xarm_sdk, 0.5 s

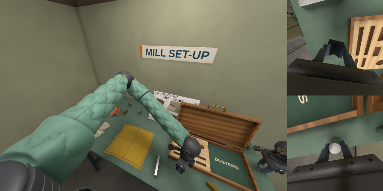R 673 -564 895, 0 0 -100, 100 -5 0, 36. L 468 -82 950, 1 0 -100, 94 -35 0, 50. Base. Head 22 32. Camera 147 27 1612, 78 32 -54, 37 -93 -1
right.set_servo_cartesian([672.9, -563.9, 895.2, 179.8, 0.0, 87.2])
right.set_gripper_position(274)
left.set_servo_cartesian([467.6, -82.3, 950.3, 179.7, -0.1, 69.3])
left.set_gripper_position(387)
base.move(0.0, 0.0, 0.0)
head.move(22.0, 32.0)

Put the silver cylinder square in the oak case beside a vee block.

right.set_servo_cartesian([672.6, -563.9, 895.3, 179.8, 0.0, 87.2])
right.set_gripper_position(195)
left.set_servo_cartesian([512.4, -81.0, 980.8, 179.9, -0.1, 55.2])
left.set_gripper_position(310)
